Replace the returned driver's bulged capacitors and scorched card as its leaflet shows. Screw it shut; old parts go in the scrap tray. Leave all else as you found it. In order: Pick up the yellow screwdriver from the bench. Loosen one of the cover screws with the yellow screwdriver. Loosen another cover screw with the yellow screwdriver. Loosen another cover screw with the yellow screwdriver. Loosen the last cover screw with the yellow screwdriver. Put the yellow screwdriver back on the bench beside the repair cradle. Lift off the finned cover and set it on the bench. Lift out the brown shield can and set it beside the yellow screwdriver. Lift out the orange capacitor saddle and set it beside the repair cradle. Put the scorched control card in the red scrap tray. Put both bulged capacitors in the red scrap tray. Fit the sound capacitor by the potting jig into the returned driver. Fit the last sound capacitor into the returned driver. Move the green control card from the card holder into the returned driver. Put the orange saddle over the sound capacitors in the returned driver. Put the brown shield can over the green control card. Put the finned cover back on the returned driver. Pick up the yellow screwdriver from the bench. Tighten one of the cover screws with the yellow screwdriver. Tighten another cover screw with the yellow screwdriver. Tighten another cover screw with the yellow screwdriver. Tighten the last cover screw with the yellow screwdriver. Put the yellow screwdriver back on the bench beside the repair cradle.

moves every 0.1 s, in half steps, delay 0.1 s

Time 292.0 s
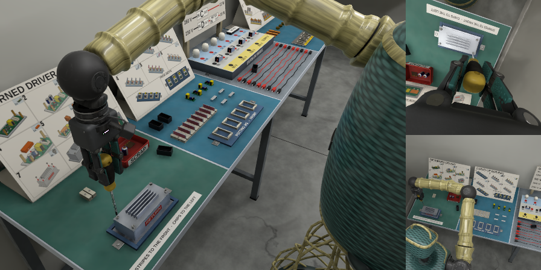C539 R444624374500600500457500410031e513543470

R500500500500398500500e495528508
R501500498500398500500e495528508
R503500499502398501500e496528510
R500500500499396502500
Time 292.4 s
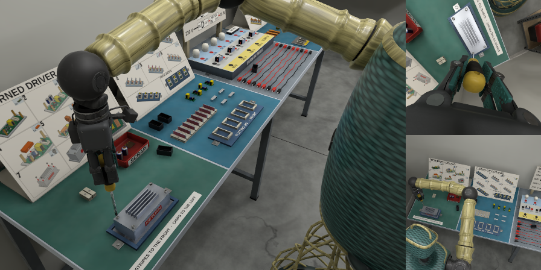C539 R444624374500600500532500405031e512550472

R500500500500396500500e497522505
R502500501500396500500e496528507
R501500498499396502500e497526508
R500500500499396502500e497522505
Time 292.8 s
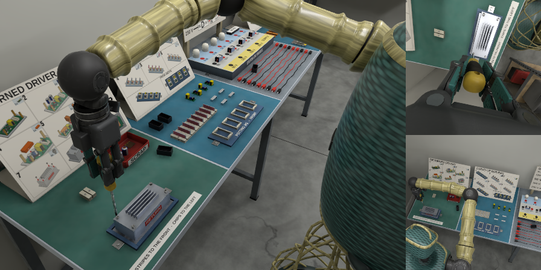C539 R444624374500600500589500454031e511555474

R502498501500396500500e496520502
R500498500502398501500e498520503
R500502500502396501500
R501500498500396500500e500518504
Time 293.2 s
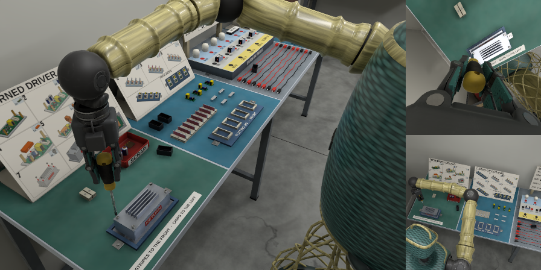C539 R444624374500600500596500529031e511560475

R500498500499396502500
R502500501499396502500e498518503
R502500501500396500500e498522503
R500502500500396500500e496524500
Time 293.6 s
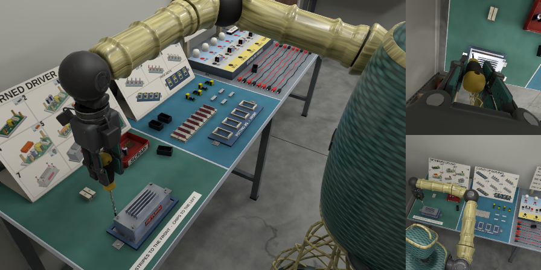C539 R444624374499600500547500588031e510563475

R497500501500396500500
R500500500500398500500e499514502
R500500500500428500500
R500502500500468500500
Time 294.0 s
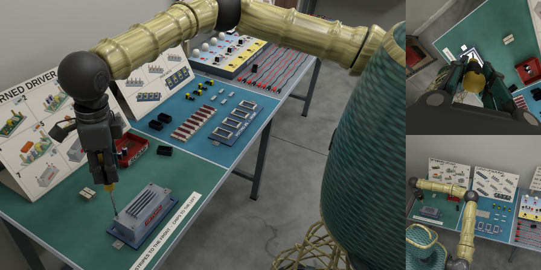C539 R444624374500600500473500596031e510567476

R500498500
hold
hold
hold
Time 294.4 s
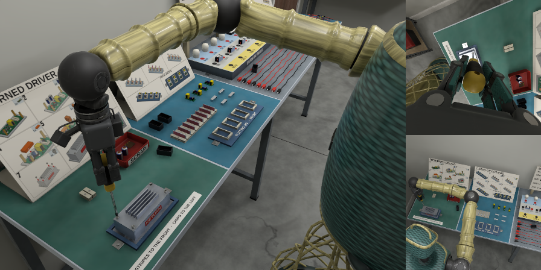C539 R444624374500600500460500592031e510567476

R500502500
R501506498
R501510498
R500510500500506500500
R500506500500542500500e500502500
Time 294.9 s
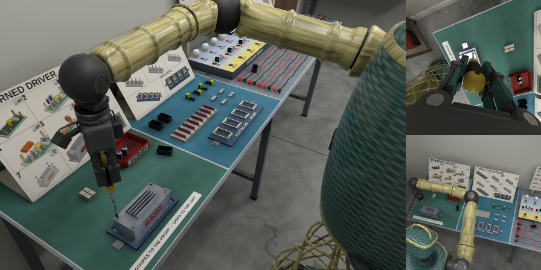C539 R444625374500600500460500592031e510568476

R500506500500582500500e500500500
R501504498501600498500
R501504498500606500500e501486498
R501504498500604500500e502492501
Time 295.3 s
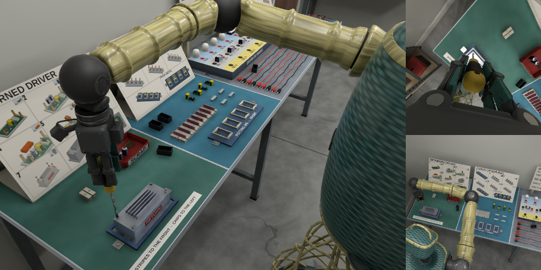C539 R444626374500600500509500600031e510566476

R500504500500604500500e499494497
R498504499498604499500
R499504497500604500500e503484499
R499504497500606500500e503484499
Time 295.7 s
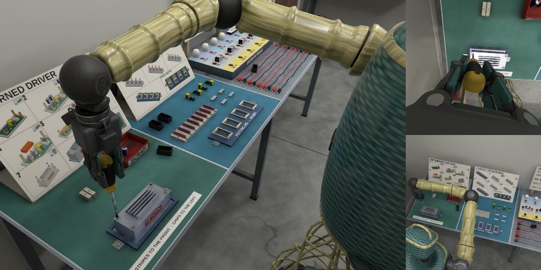C539 R444626374500600500576500566031e510563475

R499504497500604500500e500486496
R498504499500604500500e503486499
R498504499500604500500e500486496
R498504499500606500500
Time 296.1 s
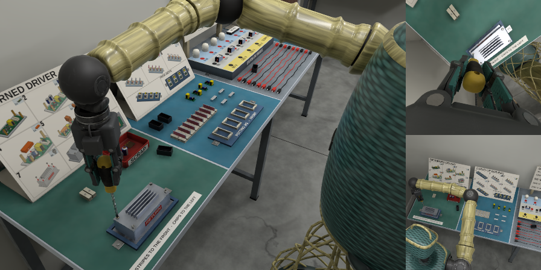C539 R444626374500600500600500494031e510560474

R498504499500606500500e501478494
R500504500502604501500e502482497
R500504500502604501500
R498504499500604500500e504474493
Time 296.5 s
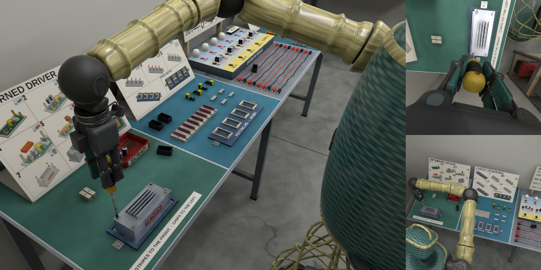C539 R444626374500600500567500426031e511555474

R498504499500606500500e503480492
R500504500502604501500e503478492
R500504500500604500500
R500504500500604500500e504472490
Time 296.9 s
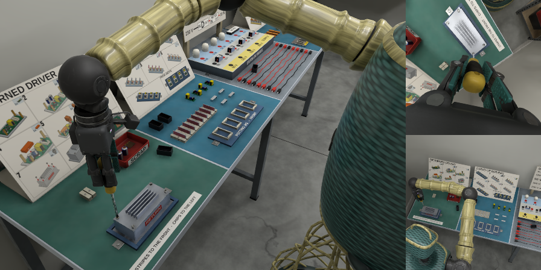C539 R444626374500600500496500400031e512550472

R500504500501604498500e503476488
R500504500501606498500e505474489
R500504500500606500500
R500504500500604500500e507466485
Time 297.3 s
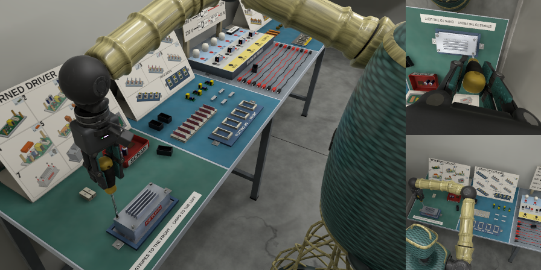C539 R444626374500600500427500432031e513544470

R500498500500570500500
R500490500
R500486500500470500500e500504504
R500490500500422500500e494526513
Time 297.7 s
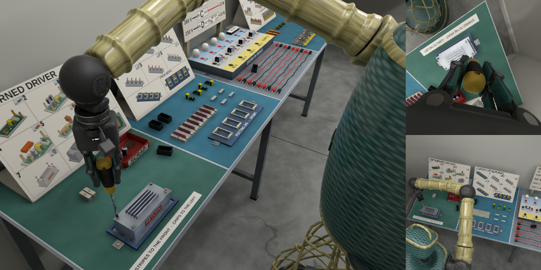C539 R444625374500600500403500476031e514538468

R500498500500398500500e492536514
R500502500500394500500e493536512
R500500500500394500500e494532510
R500498500500398500500e494532510
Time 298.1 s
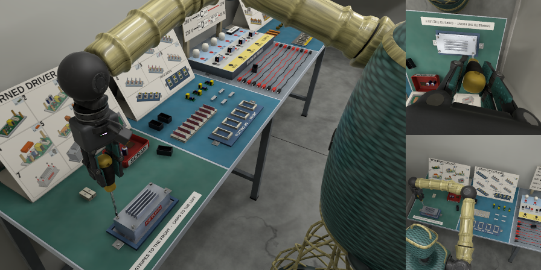C539 R444624374500600500439500421031e513544471

R500500500501398503500
R501502498499398502500e495530508
R501500498500396500500
R500500500500396500500e496528507
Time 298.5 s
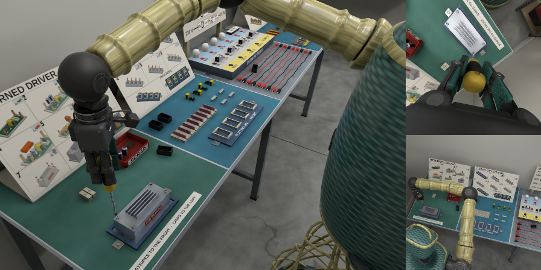C539 R444624374500600500511500401031e512550473

R500498500500396500500e497526508
R502500501502398501500e495526504
R501498498501398503500
R503500499500396500500e499520506
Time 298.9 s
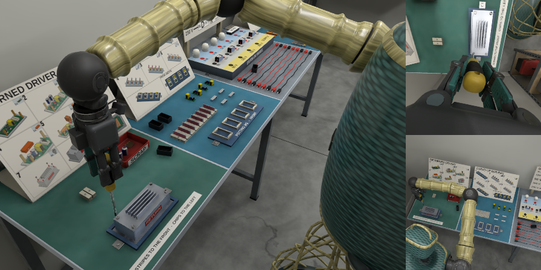C539 R444624374500600500577500436031e511556474

R502500501500396500500e497526505
R500500500500396500500
R500500500500396500500e498520503
R501498498499396502500
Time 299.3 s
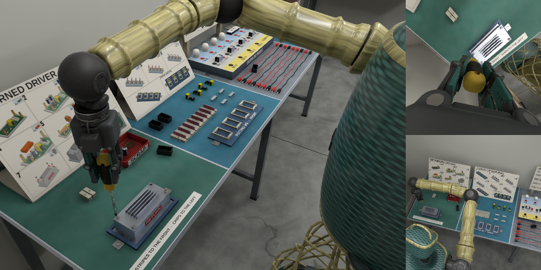C539 R444624374500600500600500508031e510560475

R500500500499396502500e498520503
R499500502500396500500e500518504
R502502501500396500500e497518501
R501500498500396500500e499514502
